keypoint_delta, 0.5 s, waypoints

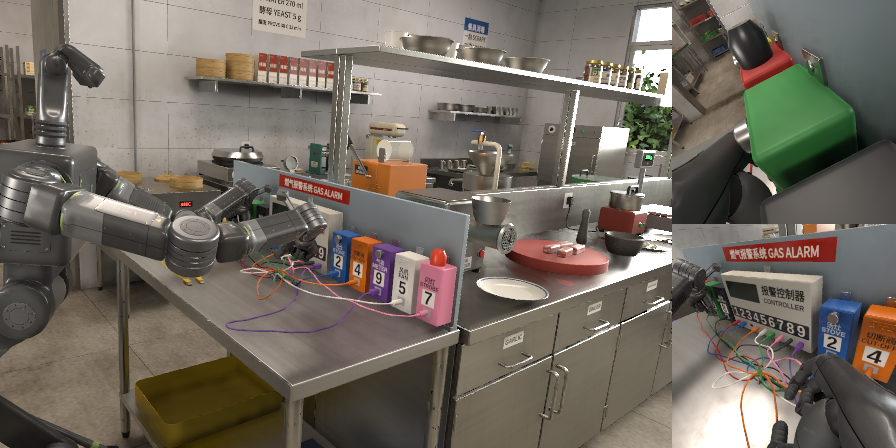R -118 393 1361, -58 74 34, 51 0 86, 14, tips 17 27 106, 17 67 108, 6 43 74, -10 40 66, -22 39 59. L -321 477 1937, 17 97 17, 63 2 -78, 9, tips 11 -33 123, 23 -57 125, 6 -57 126, -10 -43 56, -22 -42 51. Base. Camera 526, 1 21 98, 100 -6 0

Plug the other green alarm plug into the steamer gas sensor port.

R500500500503501504499501496t500500500i500500500m500500500r500500499l500500500 L501498500505501495498501504t500503500i500497500m499497500r500501500l501501501 B500500500
